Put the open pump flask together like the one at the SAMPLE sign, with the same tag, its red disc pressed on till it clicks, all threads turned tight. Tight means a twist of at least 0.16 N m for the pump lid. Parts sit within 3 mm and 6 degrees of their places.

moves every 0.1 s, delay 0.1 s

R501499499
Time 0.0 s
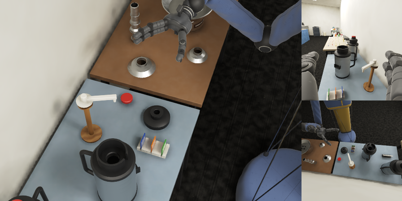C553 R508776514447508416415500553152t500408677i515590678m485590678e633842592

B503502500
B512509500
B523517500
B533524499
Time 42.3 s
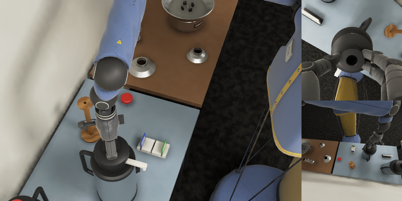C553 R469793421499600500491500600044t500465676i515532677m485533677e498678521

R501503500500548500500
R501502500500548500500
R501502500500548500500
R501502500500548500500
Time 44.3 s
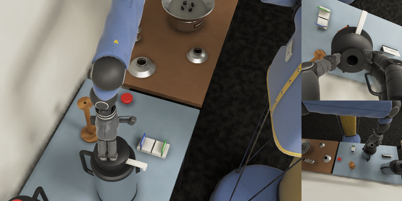C553 R470793421500600500486500401044t500466676i515532677m485533677e496686523

R501503499500543499500e501497500
R501503499500546500500
R501503499500546500500e498510503
R501503499500541500500e501495500
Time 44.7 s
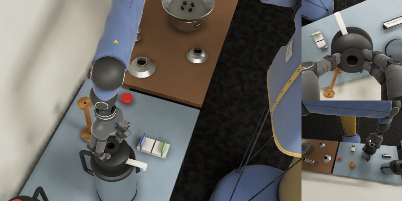C553 R470794421500600500427500432044t500466676i515532677m485533677e496687523

R501503500500533500500e505477497
R501502500500519500500e504483497
hold
R501502500
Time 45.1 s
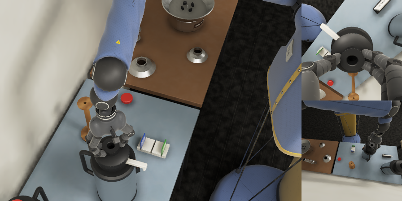C553 R470794421500600500406500465044t500466676i515532677m485533677e497681522

hold
Rt500530489i500479494m500475492
R501501500t500512497i500492498m500490498e501496500
R501499500t500499500i500501500m500501500e502491498
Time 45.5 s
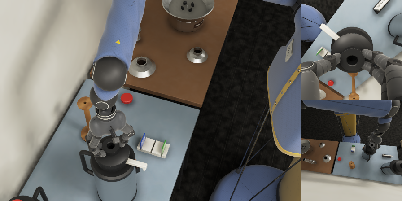C553 R470794421500600500406500465045t500466676i515532677m485533677e497681522

R501497500t500498500i500502500m500502500e503489497
R502495500500499500500t500498500i500503500m500503500e503489497
R502493500500488500500t500497500i500504500m500503500e504487497
R501494499500475500500t500491500i500510500m500509500e504487496
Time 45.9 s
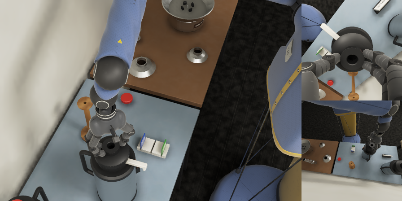C553 R470793421500600500407500462051t500462676i515536677m485536677e498676521

R501497499500463500500i500510501m500508501e504487494
R501498499500456500500t500495501i500507501m500506501
R501499499500455500500
R501499499500456500500e506484492
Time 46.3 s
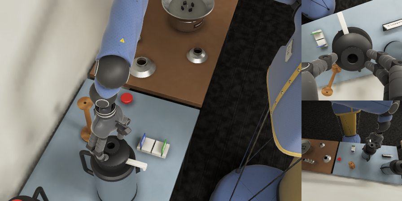C553 R470792421500600500444500417068t500454676i515545678m485544678e501669519

R501499499500457500500e503492494
R501499500500455500500
R501500500500453500500
R500499499500452500500e507483488
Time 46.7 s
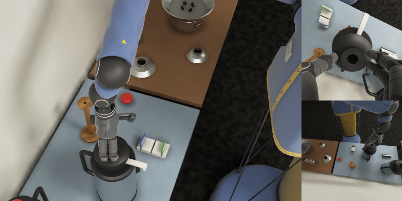C553 R470792421501600500510500400068t500454677i515545678m485544678e503664517

R501499498500451500500
R501498498500451501500e509482487
R501499499500450501500
R501499499500450500500e509483485
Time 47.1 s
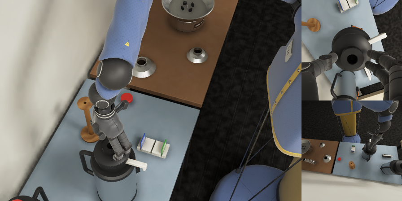C553 R469792421500600501576500435068t500454677i515545678m485544678e507655512

R500499499500450500500
R500498499500450500500e511483484
R501499498500451500500
R501498498500450500500e511484483
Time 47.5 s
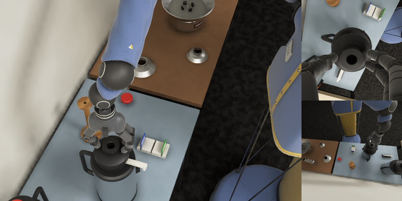C553 R469792421500600501600500506068t500454677i515545678m485544678e512646505

R502499499500448500500
R501499499499448500500e513484482
R501499499499448500500
R502499499500448500500
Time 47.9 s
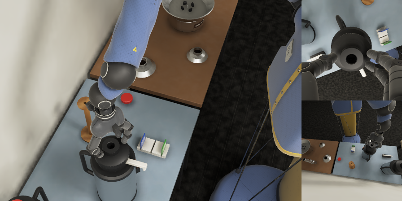C553 R469792421500600501565499576068t500454677i515545678m485544678e518638497

R502499499500448500500t500501500i500499500m500499500
R501500499499453500500t500510500i500491500m500491500e506495489
R501501499499462500500t500512500i500488500m500488500e494507505
R500503500500476500500t500511500i500488500m500488500e487514514
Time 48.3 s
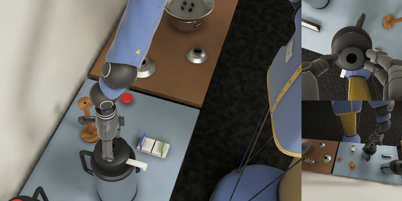C553 R470792421500600500496500600059t500459677i515541678m485540678e524633490

R500504501500490500500t500506498i500495499m500496499e487514512
R501505500t500518494i500488497m500489497e489512508
R501504500t500532487i500478493m500479493e490512507
R502504499500509501500t500538484i500473491m500474491e484521516
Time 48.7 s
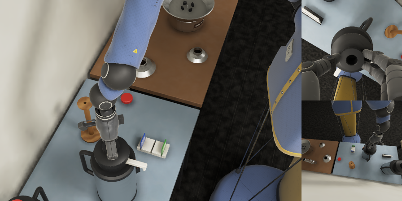C553 R469793421500600500480500598046t500465676i515533677m485533677e519637495

R501504500500521500500t500539484i500472491m500472491e481526522
R501504501500534500500e482525519
R501504501500546500500e484524517
R501504501500551500500e485524517
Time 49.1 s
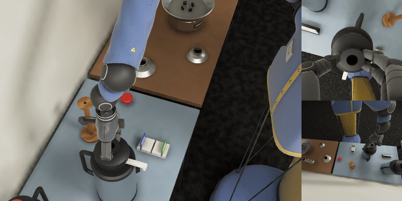C553 R469794420499600500518500598044t500466675i515533677m485532677e513644502

R501504501500551500500e485525515
R501504501500551500500e486525514
R502504501500551500500e487525514
R502504501500551500500e488525513
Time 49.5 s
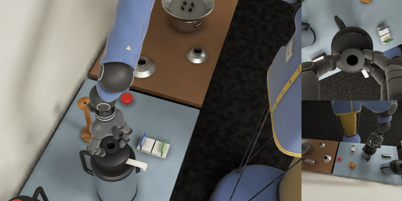C553 R469794421500600501582500557044t500466675i515533677m485532677e508653509

R502504501500551500500e488525512
R502504501500551500500e489525511
R502504501500550500500e490524510
R503503501501549500500e491523508
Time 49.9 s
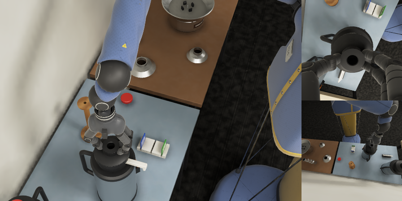C553 R469794421500600500599500485044t500466675i515533677m485532677e504662514

R503503500501547500500e494515504
R503504500500545500500
R503503500500545500500e493519506
R503503500500548499500
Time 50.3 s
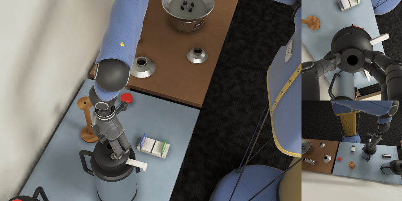C553 R469794421500600500565500424044t500466675i515533677m485533677e501668518

R503503499500549499500e493522505
R503503499501549500500
R503503499500549500500
R502503499500548499500e494521505
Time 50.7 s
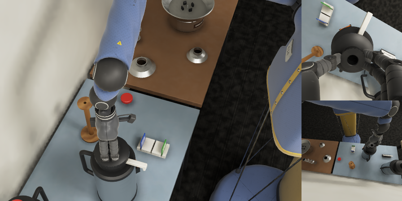C553 R470794421500600500497500400044t500467675i515533677m485533677e498676520

R502503499500546499500e497511500
R502504498500541500500e501495496
R502504498501534500500e504484492
R501503498500527499500e502493495
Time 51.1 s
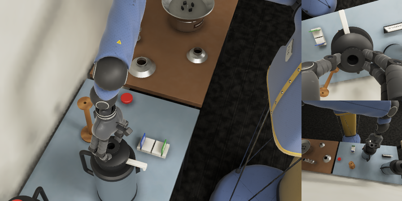C553 R470794421500600500437500422044t500467675i515533677m485533677e498678522

R501503498500520499500
hold
hold
R501503500500503500500
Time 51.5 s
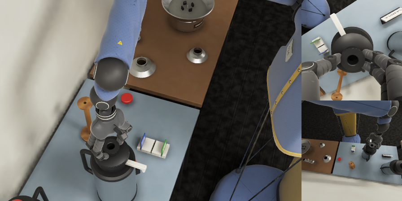C553 R470794421500600499422500437044t500467675i515533677m485533677e499676521

hold
hold
Rt500537485i500471490m500470490
hold
hold
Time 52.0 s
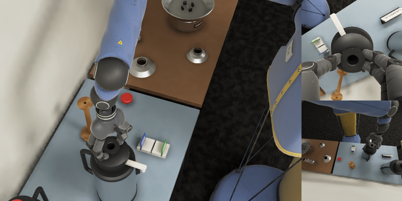C553 R470794421500600499422499437044t500467675i515533677m485533677e498676521

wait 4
R501501499t500519494i500485496m500485496
R501499499t500499500i500499500m500499500
R501496500t500499500i500501500m500501500
R501493500501501500500t500498500i500503500m500502500
R502489499501496500500t500497500i500503500m500503500
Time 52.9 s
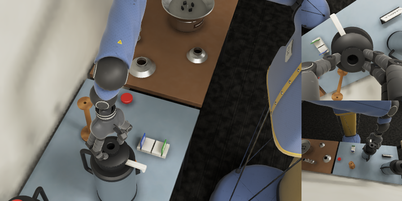C553 R470794421500600499422500438048t500464676i515536678m485535677e499676521

R502487499500488500500t500492500i500507500m500508500
R502483500500478500500t500489500i500510500m500512500e505484498
R501480502500469500500t500491500i500508500m500509500e508477498
R502482509500461500500t500495501e509476504
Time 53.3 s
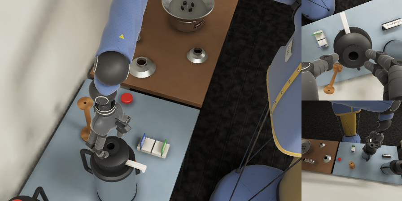C553 R470787422500600500441500420066t500456676i515544678m485544678e500670521

R502487518500455500500t500498501e510477511
R502489525500453500500m500500501e511477516
R503492527500454500500e511479516
R504496528501454500500
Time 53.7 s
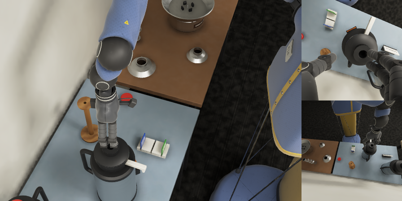C553 R470782431500600500505500400072t500452677i515546678m485547678e505658526

R503500530502454500500
R503507532504454500500t500503500i500498500m500498500e509484507
R504515536506454500500t500509499i500493500m500493499e509484502
R504521537507457501500t500504499i500497500m500497499e506490500
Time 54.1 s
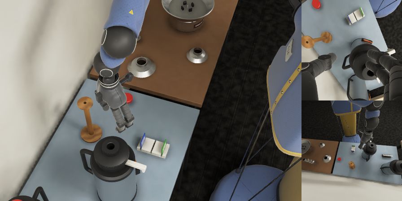C553 R471784445499600504569503428069t500454677i515545678m485546678e510650532

R504527538508461501500t500499500i500501500m500500499e502496498
R504532538509464502500i500503500m500502500e500499494
R505534536510468503500e494511501
R505534535510469503500e489521509
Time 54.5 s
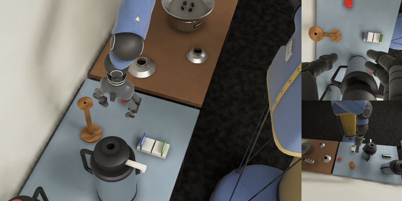C553 R472797463492599514597511480066t500455676i515544678m485544677e512646532

R504534535509469502500t500499500e488527516
R505534536509469503500e488532522
R506534536509470503500e487541531
R505533536509470503500e488551542
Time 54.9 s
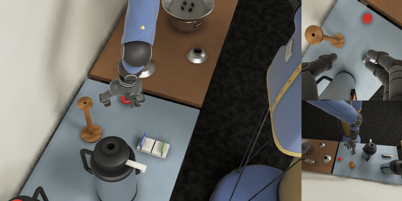C553 R474813480480596521595514529068t500454676i515545678m485544678e508656539

R505534536510469503500e491556549
R504534536510469503500e496548543
R505534536509469503500e502547545
R505534535509469503500e507542547
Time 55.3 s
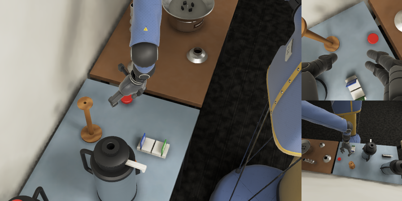C553 R474829497466592521569509572068t500454676i515545678m485544678e504678558

R505535537509469503500e512533546
R505532535508471503500e516525546
R504529532507473503500e519523546
R503526530507475503500
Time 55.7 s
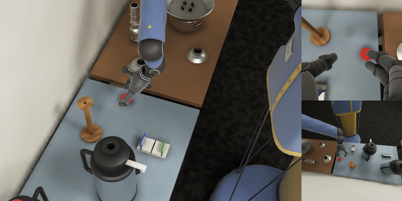C553 R476844512454588514530500595068t500454676i515545678m485544678e508692577

R503525528506477502500
R503523525505479502500
R502517519504483502500e528521543
R501510512503489501500e526523537
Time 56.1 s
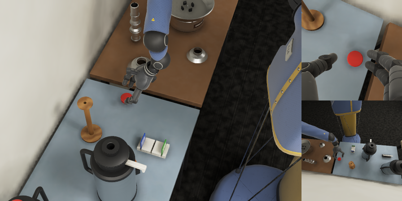C553 R477855525448585506496490599068t500454676i515545678m485544678e518700596

R501504505501495501500e518516524
R500500501e510506512
hold
R500498498500500500500
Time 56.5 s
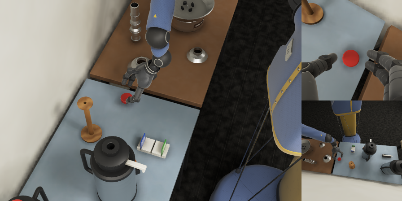C553 R477857527447585504489489599068t500454676i515545678m485544678e524706606

hold
R501500499
R499506499e507516509
R497512499e512528516
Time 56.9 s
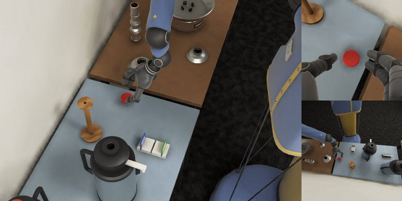C553 R476858527447585504489489599068t500454676i515545678m485544678e524706606

R496517500e512534517
R495519500499499500500e514533514
R497518500e512528511
R497511500e509520508
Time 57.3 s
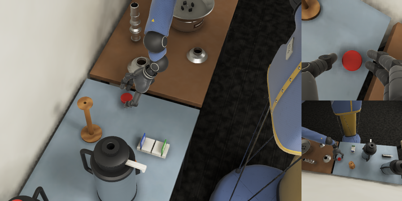C553 R474867527448585503489489599068t500454676i515545678m485544678e528719611

R498504499500500501500e506512504
hold
hold
hold
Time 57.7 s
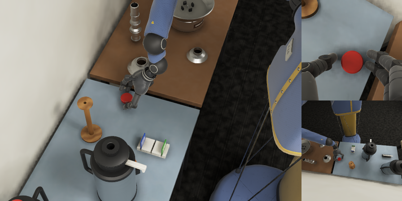C553 R473869527447585503489489599068t500454676i515545678m485544678e530725613

Rt500504500i500496500m500496500
Rt500512500i500488500m500488500
hold
Rt500502500i500499500m500499500
Rt500502500i500499500m500499500
